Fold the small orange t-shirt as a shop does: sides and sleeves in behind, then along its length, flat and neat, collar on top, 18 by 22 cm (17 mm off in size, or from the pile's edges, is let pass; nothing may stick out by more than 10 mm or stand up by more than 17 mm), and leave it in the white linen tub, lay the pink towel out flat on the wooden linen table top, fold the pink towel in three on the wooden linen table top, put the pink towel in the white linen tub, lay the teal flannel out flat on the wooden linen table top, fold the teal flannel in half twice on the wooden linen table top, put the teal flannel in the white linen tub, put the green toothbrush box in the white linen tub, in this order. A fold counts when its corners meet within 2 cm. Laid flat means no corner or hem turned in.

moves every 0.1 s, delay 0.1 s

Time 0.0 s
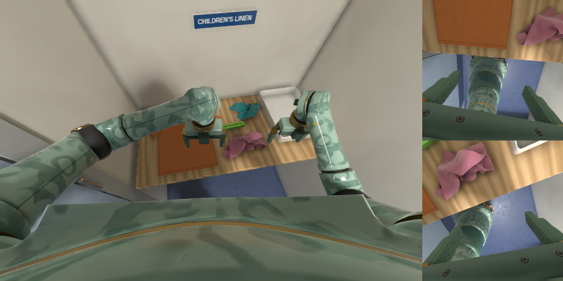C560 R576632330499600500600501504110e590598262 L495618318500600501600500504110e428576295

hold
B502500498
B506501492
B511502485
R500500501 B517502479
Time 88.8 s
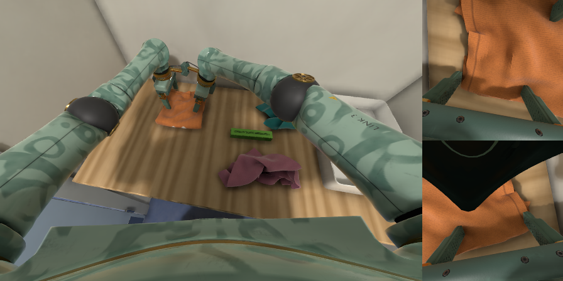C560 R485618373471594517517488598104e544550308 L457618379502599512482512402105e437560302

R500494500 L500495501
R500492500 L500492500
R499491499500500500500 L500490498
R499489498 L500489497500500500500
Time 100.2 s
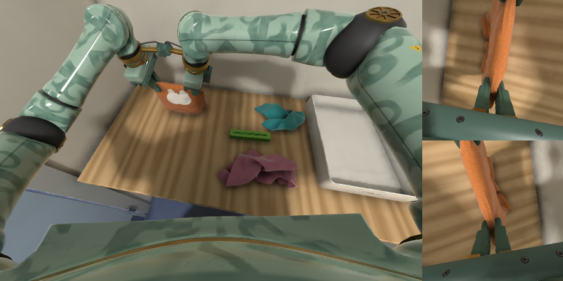C560 R486588353489596527517475595009e560528313 L454588359518596521483524404010e407562292

R500478499e498484494 L500478500e498471496
R500478499e498483494 L500479499e499472497
R501479499e498484494 L500478499e500473497
R500479499e498484494 L500478499e500472497
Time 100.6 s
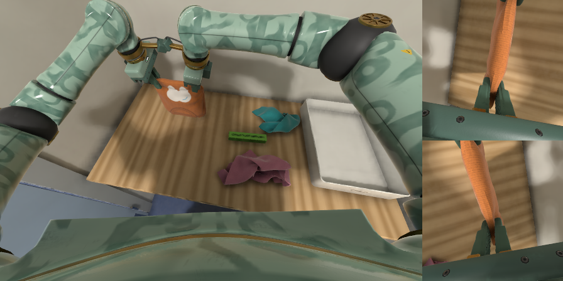C560 R486587357489596527517475595009e559530314 L454587363518596522483525405010e405558294

R500479500e498483494 L500479500e501472497
R500478500e498483495 L499478500e501472498
R501479499e498484495 L500479499e501474498
R501479500e498485495 L500479499e501474498
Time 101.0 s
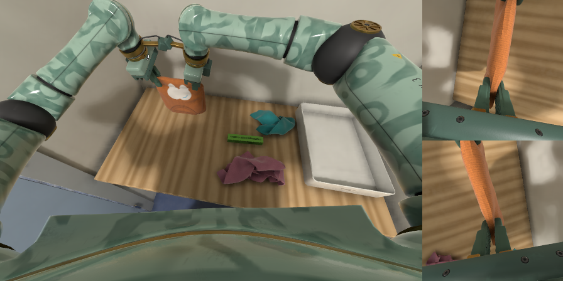C560 R486588360489596527517475595009e558532315 L454587366518596522483525405010e406556296

R500481500e497486495 L500481500499500500500e501474498
R500486500e497489495 L500485500e501477498
R500492500e498496496 L500491500e500484498
R500497499e499501498 L500497499
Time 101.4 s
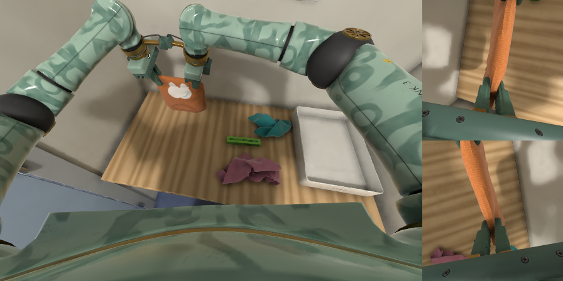C560 R486589363489596527517475595009e557535315 L454589368518596521483524404010e406554298

L500500499
hold
hold
hold
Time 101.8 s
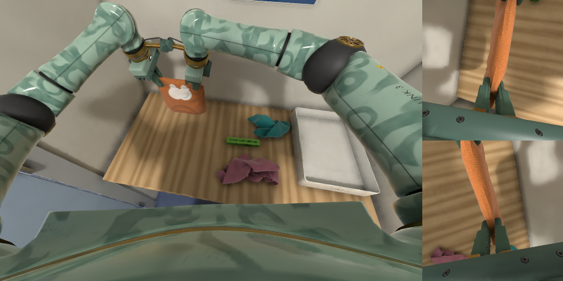C560 R486591363489596527517475595009e557538315 L454590369518596521483524404010e406554298

hold
hold
hold
hold
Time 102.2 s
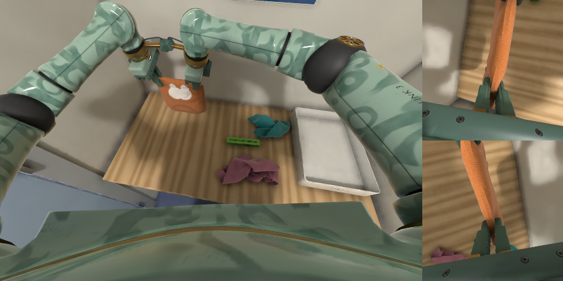C560 R486591363489596527517475595009e557538315 L454590369518596521483524404010e406554298

hold
hold
hold
hold
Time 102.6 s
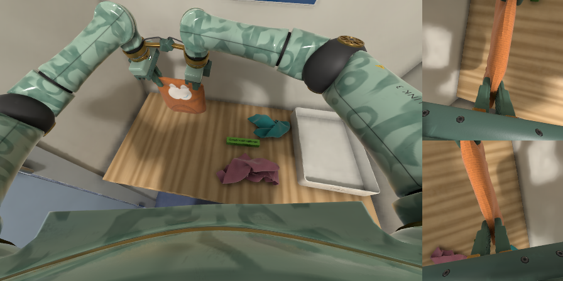C560 R486591363489596527517475595009e557538315 L454590369518596521483524404010e406554298

hold
B500500495
B500500485
B501500473
B501501461
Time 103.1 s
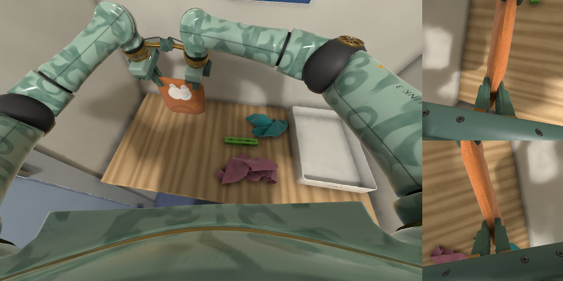C560 R486591363489596527517475595009e556538315 L454590369518596521483524404010e406554297

B501501450
B501501441
B501501433
B501501427
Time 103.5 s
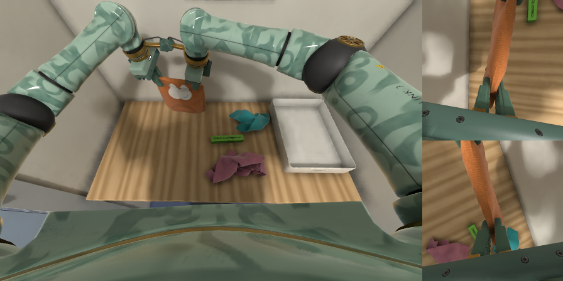C560 R486591363489596527517475595009e555538316 L454590369518596521483524404010e404554295

B501501424
B501501423
B501501423
B501501426
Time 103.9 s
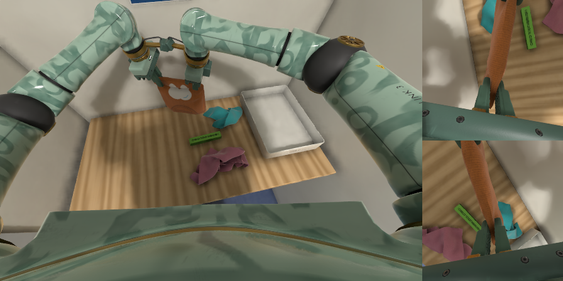C560 R486591363488596527517475595009e554538316 L454590369518596521483524404010e404554295

B501501432
B501501439
B501501448
B501501458
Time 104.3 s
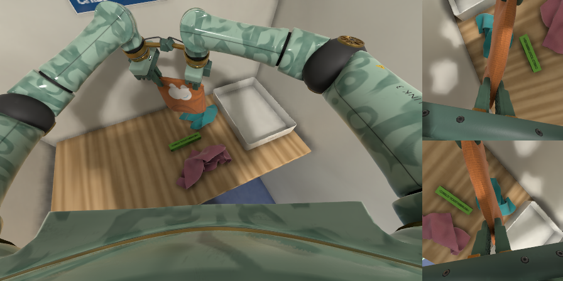C560 R486591363488596527517475595009e555538316 L454590369518596521483524404010e405554296

B501501470
B500500483
hold
R500499499
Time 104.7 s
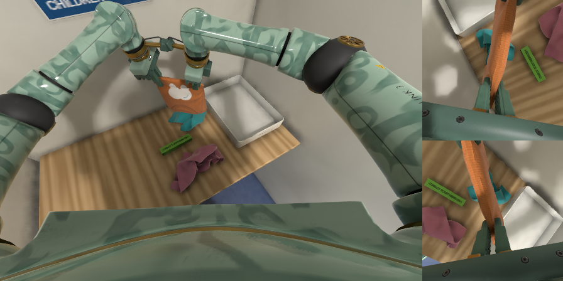C560 R486591363488596527517475595009e557538315 L454590369518596521483524404010e406554297

hold
hold
hold
hold
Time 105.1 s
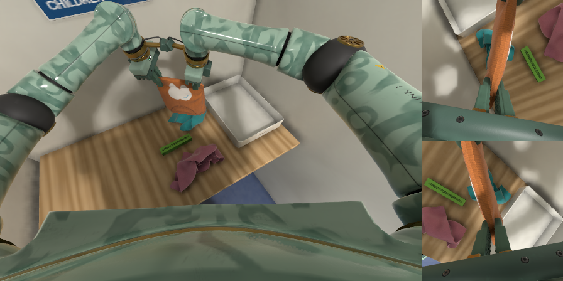C560 R486591363489596527517475595009e557537315 L454590369518596521483524404010e406554298

hold
hold
hold
hold
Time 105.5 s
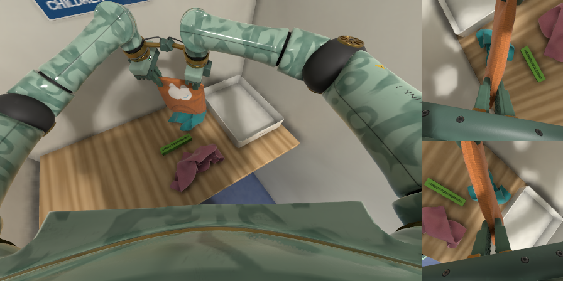C560 R486591363489596527517475595009e557538315 L454590369518596521483524404010e406554298

hold
hold
hold
R500499499e501502501 Le499503502
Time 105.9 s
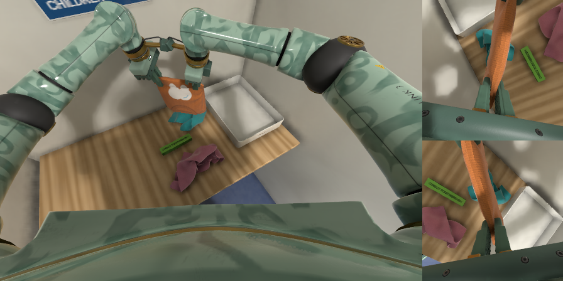C560 R486591363489596527517475595009e557538315 L454590369518596521483524404010e406554298

R500498499e501504503 L500498499e498505503
Re502505503 Le498505503
Re501504503 L500498500e498505504
Re501506504 Le498507505
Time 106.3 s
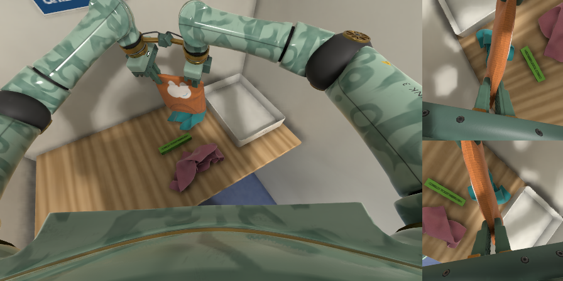C560 R486586362488596527517475595009e558535314 L454586367518596521483524404010e405552298

Re502507504 Le497508505
Re502507504 Le497508505
Re502507505 Le497508506
Re501508505 Le497509507
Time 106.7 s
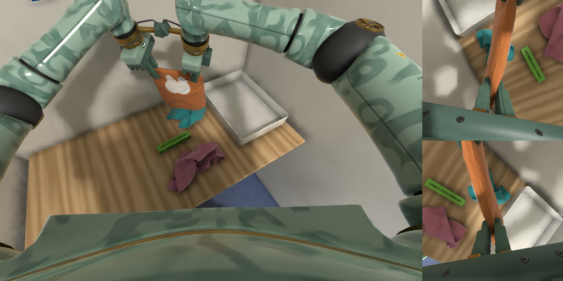C560 R486579360488596527517475595009e558530314 L454578366518596521483524404010e404548298

Re501509505 Le497509507
Re501508505 Le497508507
R500498499e501508505 Le497508507
Re501508505 Le498509507
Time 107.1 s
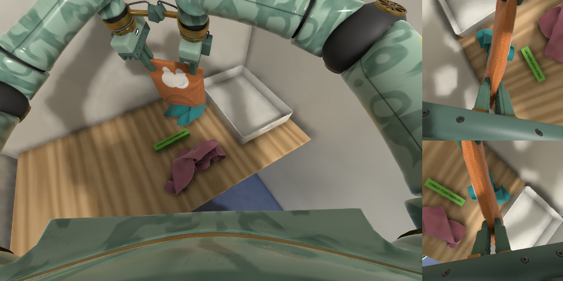C560 R486569357489596527517475595009e559525313 L454569362518596521483524404010e403542297

Re500508505 Le498508507
Re500508505 Le498507507
Re500508505 Le498507507
R500500499e500508505 Le498507507
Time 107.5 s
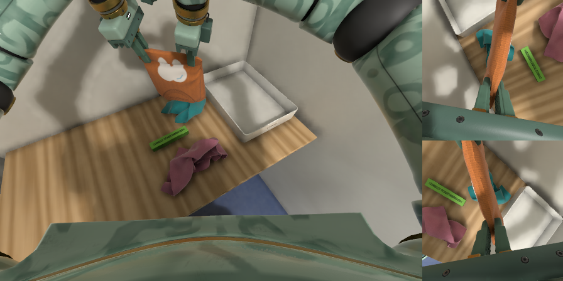C560 R486560353489596527517475595009e559519312 L454559359518596521483524404010e402536297

Re500507504 Le498507506
Re500506503 Le499506505
Re500505503 L500500500e499504504
R500500499e500504502 Le499504504
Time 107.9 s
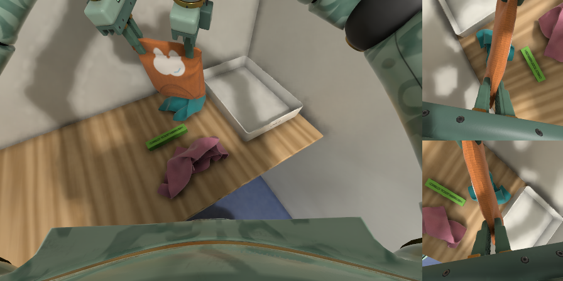C560 R487552350489596527517475595009e560514311 L455552356518596521483524404010e401532296

Re500504502
R500500500 L500500499
L500500499
hold
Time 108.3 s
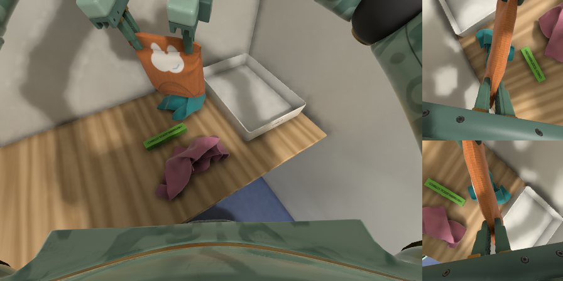C560 R487549349489596527517475595009e560512310 L454548354518596521483524404010e401529296

hold
hold
hold
hold
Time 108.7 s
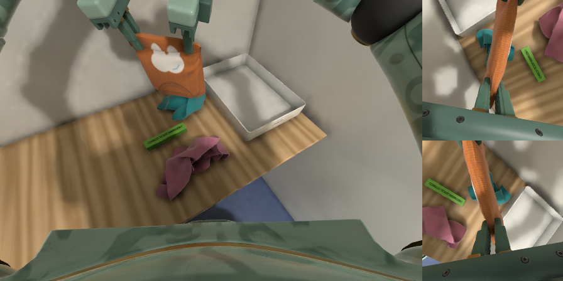C560 R487549349489596527517475595009e560513310 L454549355518596521483524404010e401530296

hold
hold
hold
hold
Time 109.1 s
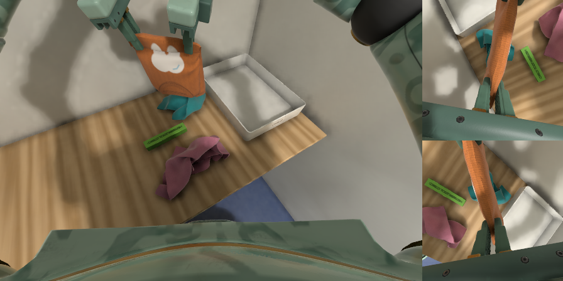C560 R487549349489596527517475595009e560513310 L454549355518596521483524404010e401530296

hold
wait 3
R506500500500499500500 L506499498500499500500
R512500501500498500500 L512499497500497500500
R516499502500497499500 L515499497500497500500
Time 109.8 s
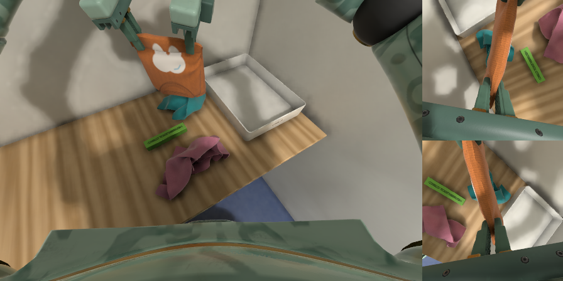C560 R488550349489596527516475596009e561513310 L456549354518596521485524404010e402529296

R517499502500496499500 L515500497500497499500
R516500502500496499500 L516500496500497499500
R517500502500497499500 L517499496501496499500
R519500502500496499500 L519499496501496499500
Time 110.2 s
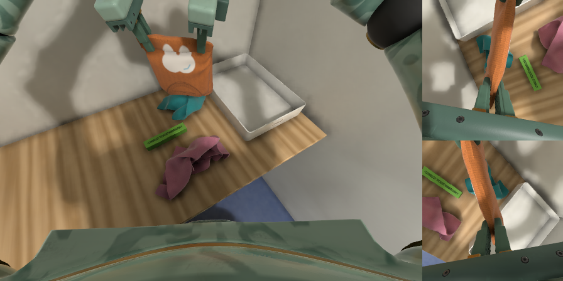C560 R495550350488596526510475596009e567514310 L463549353517596522490524403010e404528298

R520500502500496499500 L519499496500496499500
R521500502500495498500 L521500496500495499500
R523500502501495498500 L523500495500495499500
R525500503501495498500 L524500494501494500500
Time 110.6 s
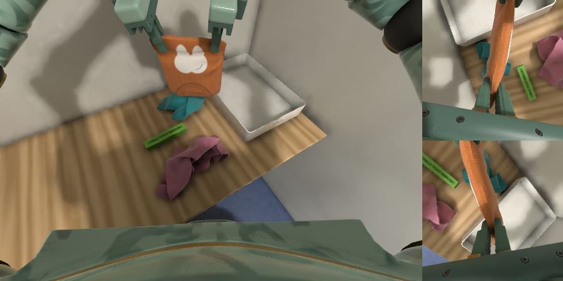C560 R504550351488596525503475597009e574515310 L472549352517596524497525403010e408527300

R526500503500494498500 L525499494501494499500
R527500502500493498500 L527499494500493499500e517498507
R528501502500493498500 L528500494500493499500
R529501502500493498500 L529501494501492499500
